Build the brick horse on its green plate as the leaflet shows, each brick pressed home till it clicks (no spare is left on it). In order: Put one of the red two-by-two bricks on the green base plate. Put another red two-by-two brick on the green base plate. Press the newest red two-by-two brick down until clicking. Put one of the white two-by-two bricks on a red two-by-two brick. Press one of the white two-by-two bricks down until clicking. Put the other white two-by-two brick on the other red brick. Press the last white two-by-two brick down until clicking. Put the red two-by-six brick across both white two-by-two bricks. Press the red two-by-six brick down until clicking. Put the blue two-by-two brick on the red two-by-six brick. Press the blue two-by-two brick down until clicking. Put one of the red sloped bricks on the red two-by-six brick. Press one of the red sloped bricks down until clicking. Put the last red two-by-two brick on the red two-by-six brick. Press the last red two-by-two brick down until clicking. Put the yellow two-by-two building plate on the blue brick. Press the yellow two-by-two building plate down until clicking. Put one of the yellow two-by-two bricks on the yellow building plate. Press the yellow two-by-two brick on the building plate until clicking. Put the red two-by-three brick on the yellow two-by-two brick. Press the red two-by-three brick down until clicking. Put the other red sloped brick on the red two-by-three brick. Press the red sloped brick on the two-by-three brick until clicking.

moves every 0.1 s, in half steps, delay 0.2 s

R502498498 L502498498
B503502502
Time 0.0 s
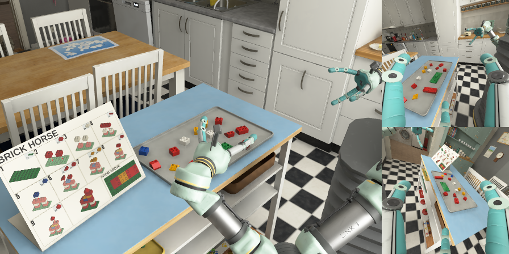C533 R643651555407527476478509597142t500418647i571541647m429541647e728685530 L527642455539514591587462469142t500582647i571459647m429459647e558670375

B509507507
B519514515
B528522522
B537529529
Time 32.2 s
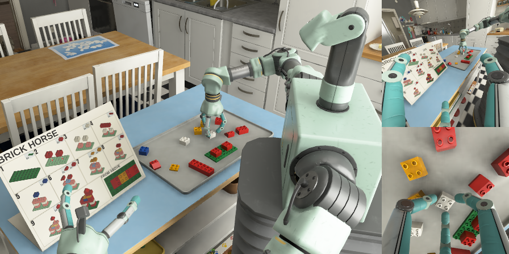C533 R525708570500600500562500421038t500474647i524514647m476514647e593629568 L456642388507514599592462499142t500582647i571459647m429459647e512670323

Rt500506497i490495495m509495495
Rt500510495i486493493m513493493
Rm513494494
Ri487495495
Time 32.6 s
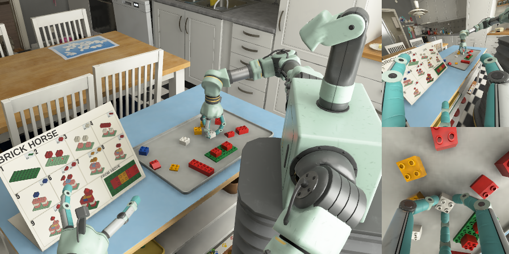C533 R525709570500600500562500422031t500477646i522511646m479511646e593630568 L456642388507514599592462499142t500582647i571459647m429459647e512670323

R502492498t500508497
R502488498
R504474498m513495495
R507462493500496500500
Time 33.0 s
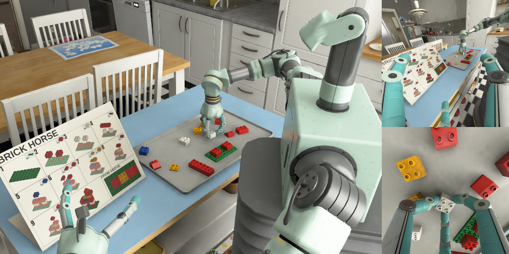C533 R525709570500600500562500422030t500478645i522512646m479511646e593630568 L456642388507514599592462499142t500582647i571459647m429459647e512670323

R520448471500494500500
R535444447500492500500
R552450421500492500500
R564460403500492500500
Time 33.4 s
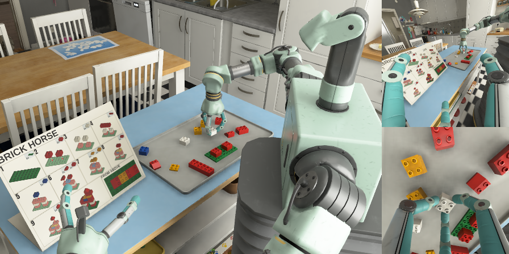C533 R526704568500600500563500423030t500478645i522512646m479511646e594627569 L456642388507514599592462499142t500582647i571459647m429459647e512670323

R568476398498492500500
R564488405498494500500
R549502425498494500500
R533510447498494500500
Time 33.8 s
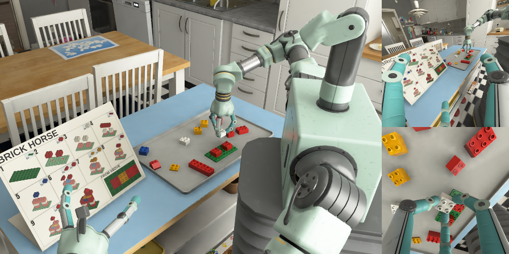C533 R536698554500600501567500426030t500478645i522512646m479511646e598612569 L457642388507514599592462499142t500582647i571459647m429459647e512670323

R518514471498494500500
R510512487498494500500
hold
R504502498
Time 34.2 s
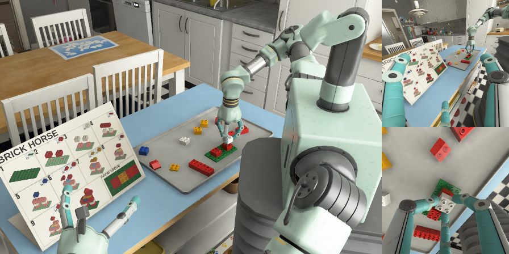C533 R541700546500600500569500428030t500478645i522512646m479511646e599608568 L456642388507514599592462499142t500582647i571459647m429459647e512670323

Ri486495494m514496494
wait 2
R500500500500502498500
R498502500
R498504500500504498500
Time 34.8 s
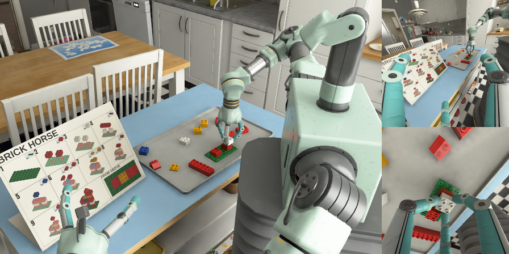C533 R541701546500600499570499429030t500479645i522512646m479512646e599608568 L456642388507514599592462499142t500582647i571459647m429459647e512670323

R500504500
R502504500
R502506498
R502506498
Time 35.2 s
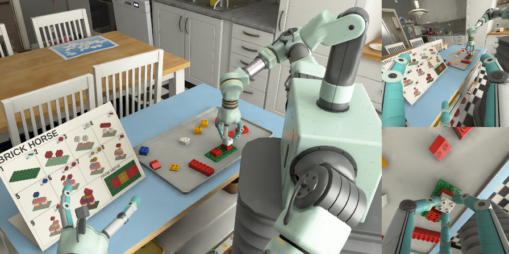C533 R540702546501600499569499428030t500479645i522512646m479512646e599610569 L456642388507514599592462499142t500582647i571459647m429459647e512670323

R502508498
R502508500
R502510500
hold
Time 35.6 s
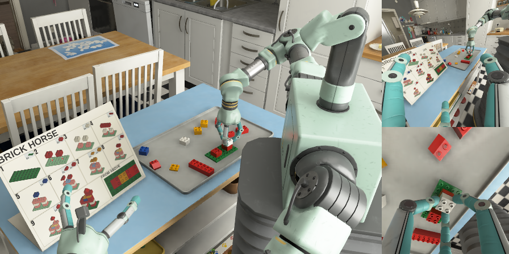C533 R540702546501600499569499427030t500479645i522512646m480512646e598611569 L457642388507514599592462499142t500582647i571459647m429459647e512670323

hold
Rt500505498i486495495
hold
hold
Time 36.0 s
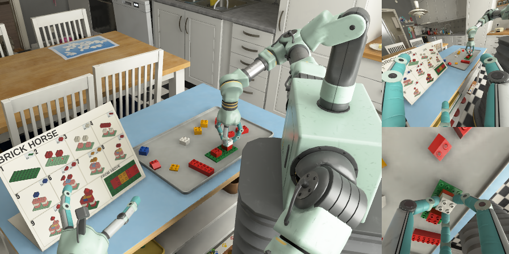C533 R540703546501600499569499427030t500480645i522513646m480512646e598611569 L456642388507514599592462499142t500582647i571459647m429459647e512670323

R504502499t500503500i493497498m507497498
R504498499502498502500t500500501i499500500m501500500
R504492499t500499500i501501500m499501500
R504484498t500497499i502501500m498501500
R509474493500500502500t500496500i503502500m497502500
R514466486t500494500i504502500m496502500
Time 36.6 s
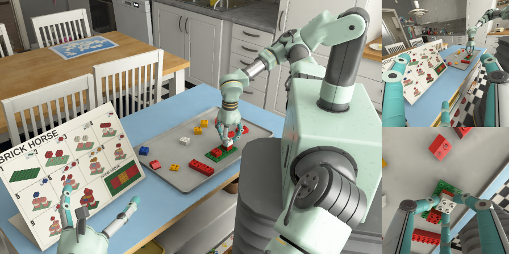C533 R540703546501600500569500428033t500478646i523513646m478513646e598611569 L456642388507514599592462499142t500582647i571459647m429459647e512670323

R525470477t500494501i503502500
R530478470t500495501i501501500m497501500
R530490470t500497501
R525500475t500498501
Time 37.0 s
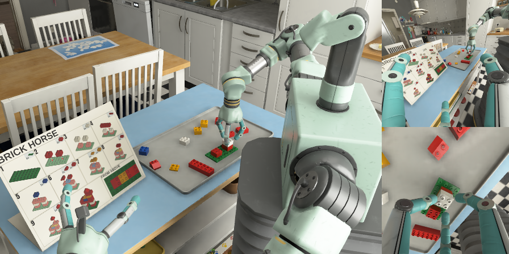C533 R542699545500600500569500428043t500472645i527515646m475515646e599606568 L456642388507514599592462499142t500582647i571459647m429459647e512670323

R516506484
R511514491
R507528495i500500501
R507540495
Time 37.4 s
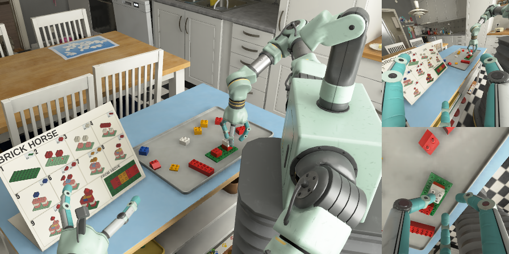C533 R546698541499600500569501428047t500469647i527516646m473515646e600603568 L456642388507514599592462499142t500582647i571459647m429459647e512670323

R506538497
R506524497t500498501
R507498495t500496502
R507474495t500496503
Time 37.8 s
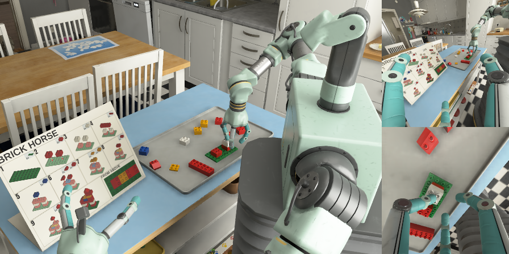C533 R546700541498600502569503428045t500471645i527516647m473515646e600604568 L457642388507514599592462499142t500582647i571459647m429459647e512670323

R506468497t500496503
hold
Rt500501500
Rt500502499
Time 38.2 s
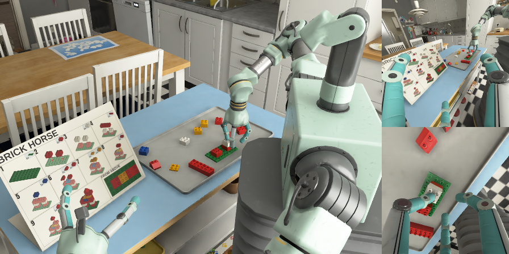C533 R546699540499600501569501428048t500467647i527516647m473515646e600603568 L456642388507514599592461499142t500582647i571459647m429459647e512670323

hold
hold
hold
hold
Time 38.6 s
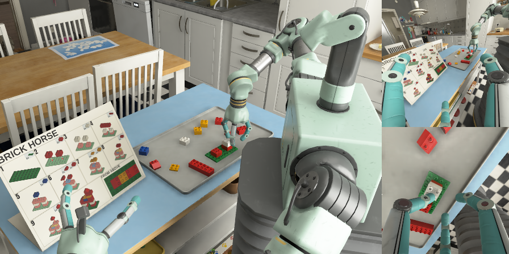C533 R546697540500600500569500428047t500468647i527516647m473515646e600601567 L457642388507514599592462499142t500582647i571459647m429459647e512670323

R498482500t500492500i507504500m493504501
R488468504
R457468514500496500500
R429480525500490500500
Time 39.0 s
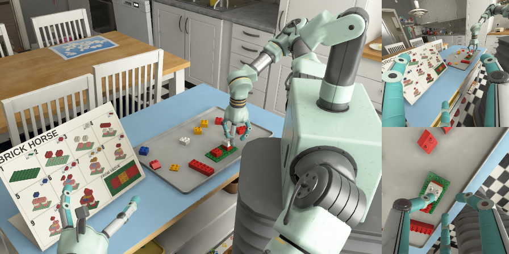C533 R546696540500600500569500428050t500467647i529517647m471516646e600601567 L456642388507514599592462499142t500582647i571459647m429459647e512670323

R403498533500486500500
R392512538500486500500
R388520539500486500500
R388522539500486500500
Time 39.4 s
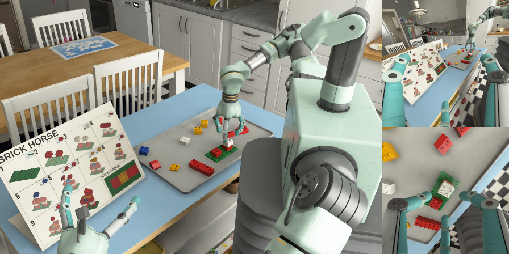C533 R537693543500600500572500431062t500461647i534520647m466519647e598609569 L457642388507514599592462499142t500582647i571459647m429459647e512670323

R388522535500486500500
R388524535500484500500
R389524533502484500500
R397524533502484500500
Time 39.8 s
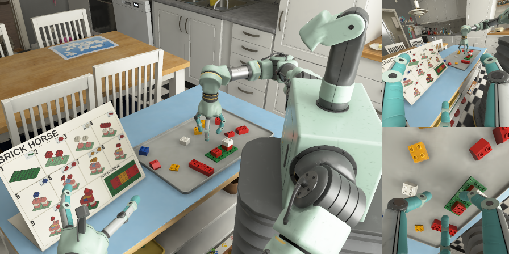C533 R519696550500600500577500436062t500461647i534520647m466519647e588636567 L456642388507514599592462499142t500582647i571459647m429459647e512670323

R417522527502484500500
R440520520502486502500
R465516511500488502500
R485510506500492502500
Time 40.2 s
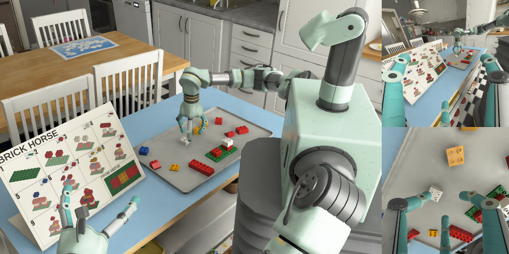C533 R503701555501600499582499443062t500461647i534520647m466519647e573645564 L456642388507514599592462499142t500582647i571459647m429459647e512670323

R494504503
hold
hold
hold
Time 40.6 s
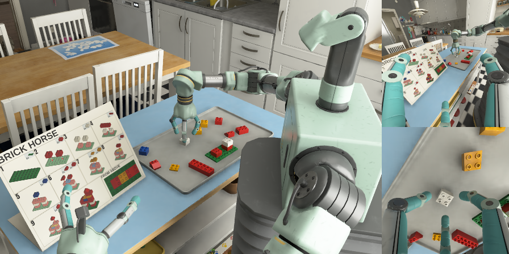C533 R498703556500600500585500447062t500461647i534520647m466519647e569646562 L456642388507514599592462499142t500582647i571459647m429459647e512670323

hold
R502516498t500509500i492495500m508496500
R504532498t500512500i489494500m511494500
R504538498t500512500i489494500m511494500
R502530498t500513500i488493500m512493500
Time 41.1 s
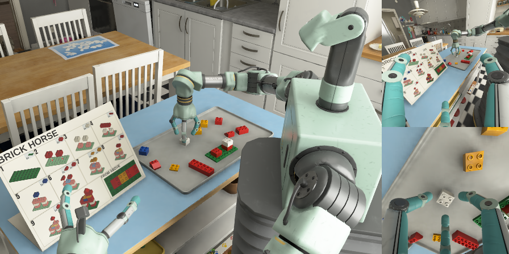C533 R498704556500600500585500448054t500465647i531518647m470518647e568646562 L456642388507514599592462499142t500582647i571459647m429459647e512670323

R502516498t500503499i496498498m504498498
Rt500504498i493496497m507496497
Rt500507496i488494494m512494494
Rt500509496i486493494m514493494
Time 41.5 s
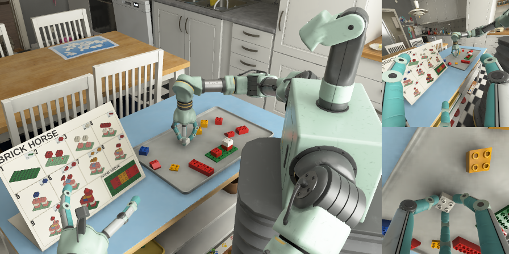C533 R498709556500600500585500448033t500476646i523512647m478512647e568649561 L456642388507514599592462499142t500582647i571459647m429459647e512670323

R502500500i486494494
hold
R502496500
R502490500
R504476498500504500500
R507462495502508500500
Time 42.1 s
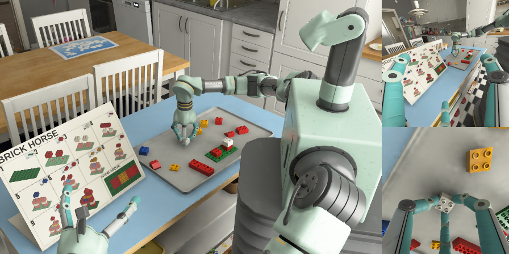C533 R498709556500600500585500447031t500478645i522511646m479511646e568649561 L456642388507514599592462499142t500582647i571459647m429459647e512670323

R530450480502512500500
R554448463500512500500
R580454445500514500500
R594464435500514500500
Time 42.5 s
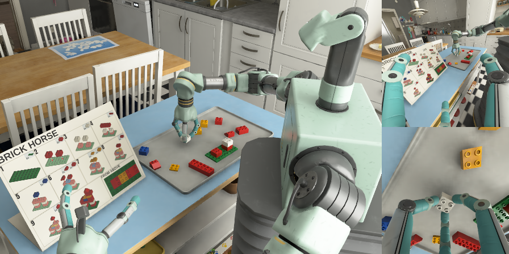C533 R500704555500600500583500444031t500478645i522511646m479511646e569647562 L456642388507514599592462499142t500582647i571459647m429459647e512670323

R604474430500514500500
R606480428498514500500
R602488430498514500500e568468509
R592494436498514498500e557472507
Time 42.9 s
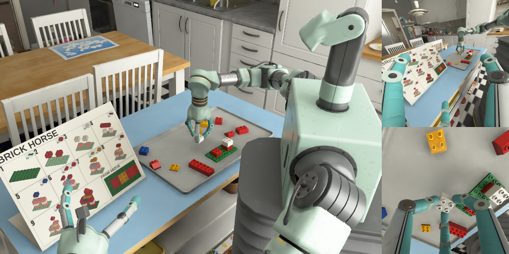C533 R514699546500600501578501438031t500478645i522511646m479511646e580642565 L457642388507514599592462499142t500582647i571459647m429459647e512670323

R572506450500514498500i486495494m514495494
R550512465500514498500
R528516480500510500500
R515512492498508500500
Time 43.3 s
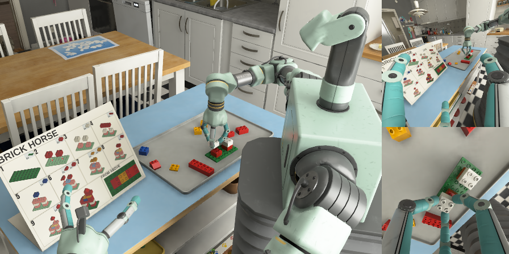C533 R527698536500600500574500432031t500478645i522511646m479511646e590637567 L457642388507514599592462499142t500582647i571459647m429459647e512670323

hold
R504502499
hold
hold
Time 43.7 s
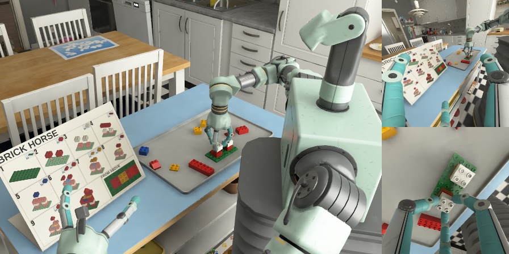C533 R530701535500600500571500429031t500478645i522511646m479511646e592636567 L456642388507514599592462499142t500582647i571459647m429459647e512670323

hold
R502500498
R500500498500500498500
R500502498
R500502498
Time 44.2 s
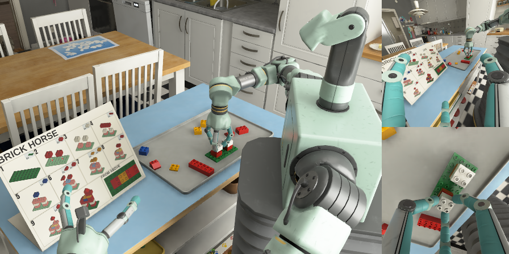C533 R530701535500600500570500429031t500478645i522511646m479511646e592637567 L456642388507514599592462499142t500582647i571459647m429459647e512670323

R502504500
R504506499
R504508499
R504510499
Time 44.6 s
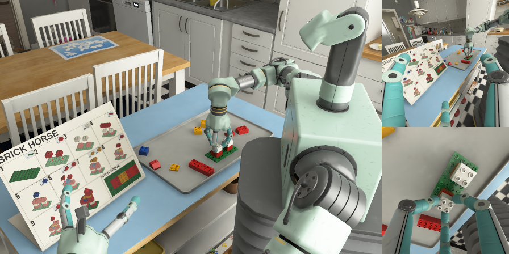C533 R529702535501600499570499429031t500478645i522511646m479511646e592638567 L456642388507514599592462499142t500582647i571459647m429459647e512670323

R504512499
R504512499
hold
hold
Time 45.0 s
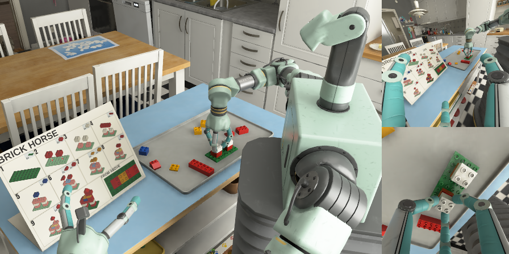C533 R529702535501600500570499429030t500478645i521511645m479511645e592638566 L457642388507514599592462499142t500582647i571459647m429459647e512670323

R504502499
R504494498500500498500
R504492499t500506498i486496495m514496495
R504492499
hold
R504496499
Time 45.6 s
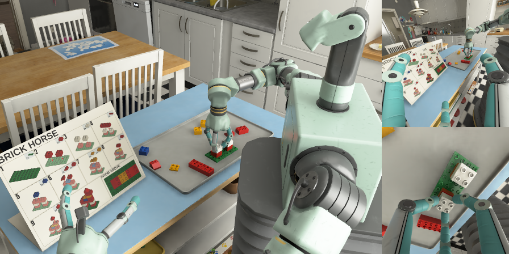C533 R529702534502600499570498429031t500478645i522512646m479512646e591638566 L456642388507514599592462499142t500582647i571459647m429459647e512670323

R502500500
R502502500
R500504500
R500504500
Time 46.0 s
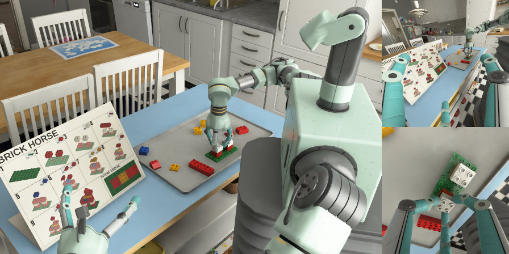C533 R530702535502600499570498429031t500478645i521512646m479512646e591638567 L457642388507514599592462499142t500582647i571459647m429459647e512670323

Ri485495494m515495494
R502502498
R504502498
hold
R504502499
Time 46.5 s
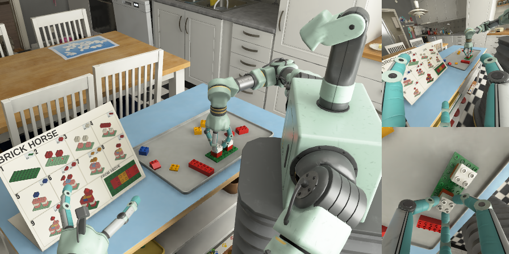C533 R529702535502600499570498429031t500479645i522512646m479512646e591638566 L457642388507514599592462499142t500582647i571459647m429459647e512670323

R504502501
R504504501
R502508500
R502510500
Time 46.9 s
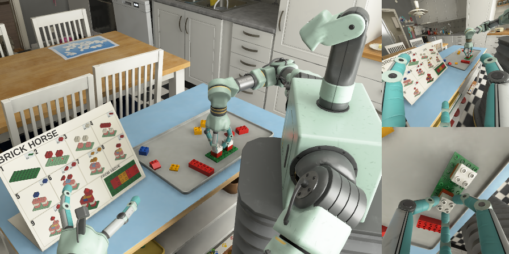C533 R529702535501600500570499429031t500479645i521512646m479512646e591638566 L456642388507514599592462499142t500582647i571459647m429459647e512670323

R502512500
hold
hold
hold
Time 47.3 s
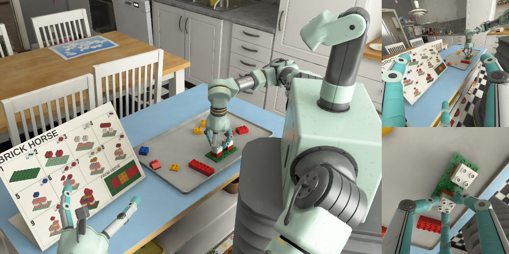C533 R529703535501600500570499429030t500479645i521512646m479512646e591639566 L457642388507514599592462499142t500582647i571459647m429459647e512670323

R504502498500500502500t500503499i489496496m511496496
R504498498t500501500i496499499m504499499
R504492499501500504500t500499500i501500500m499500500
R504486498t500498500i501501500m498501500
R509474493t500497500i502502500m498502500
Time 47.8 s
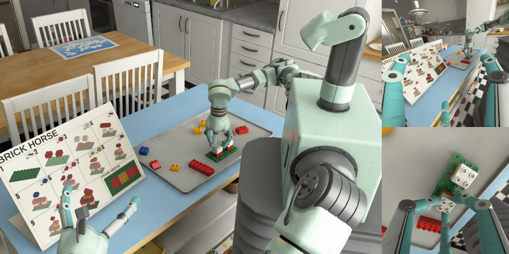C533 R529703535501600500570499429032t500478645i522513646m479512646e592639566 L456642388507514599592462499142t500582647i571459647m429459647e512670323

R515466488t500496500i503502500m497502500
R525468479
R533478472t500496501m497502500
R533490472t500496501i501501500
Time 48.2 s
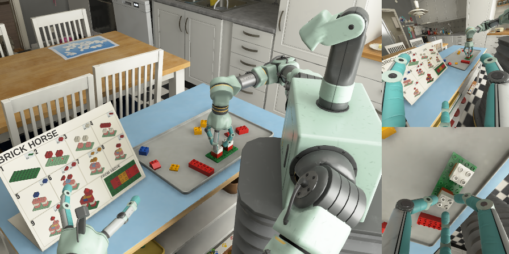C533 R530699534500600500570500429039t500474645i525515646m476514646e592636567 L456642388507514599592462499142t500582647i571459647m429459647e512670323

R527500476t500496501
R518508486
R511514493i501500500m499500500
R506524497
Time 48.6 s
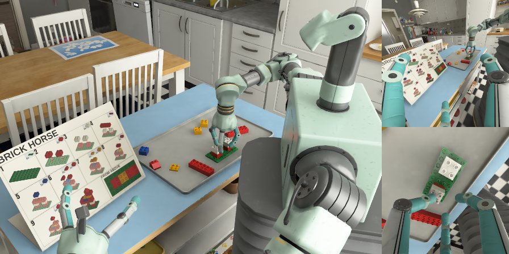C533 R535698530500600500570500429045t500470646i526515646m473516646e594633567 L456642388507514599592462499142t500582647i571459647m429459647e512670323

R504534498
R504530498t500498501
R505524495
R507498495t500495503
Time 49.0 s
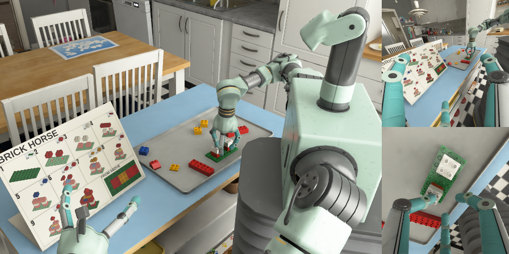C533 R535700530498600501570502429045t500471644i527515646m473516646e594634567 L457642388507514599592462499142t500582647i571459647m429459647e512670323

R505474495495500495500
R506468497t500495503
Rt500497502
Rt500501500
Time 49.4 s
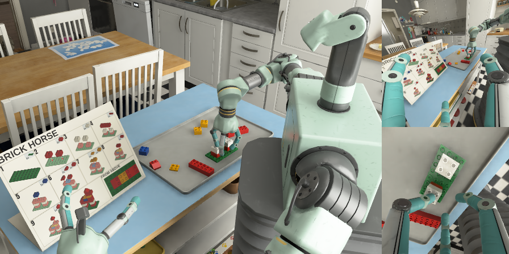C533 R535699529499600501570501429047t500467647i527515646m473516646e594634567 L456642388507514599592462499142t500582647i571459647m429459647e512670323

hold
Rt500502499
hold
hold
